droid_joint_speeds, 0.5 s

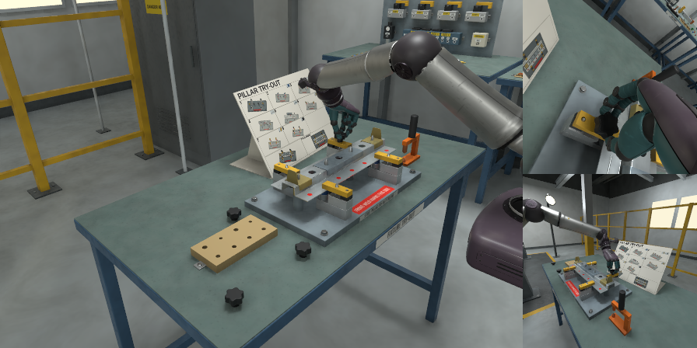R joints -18 55 -38 62 -7 68 92, 661 -126 106, 0 0 -100, -9 -100 0, 23, tips 1 28 122, 27 65 125, 6 68 125, -10 43 56, -22 42 51. Torso joints 686. Base. Camera -56 916 591, 65 -62 -45, -70 -71 -4

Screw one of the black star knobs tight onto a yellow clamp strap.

[-0.03, -0.27, 0.11, 0.45, -0.18, -0.69, -0.57, 0.68, -0.054, -0.067, 0.021, 0.012, 0.043, 0.012, 0.001, 0.041, 0.013, 0.000, 0.000, 0.000, 0.000, 0.000, 0.000, 0.000, 0.000, 0.000, 0.000]
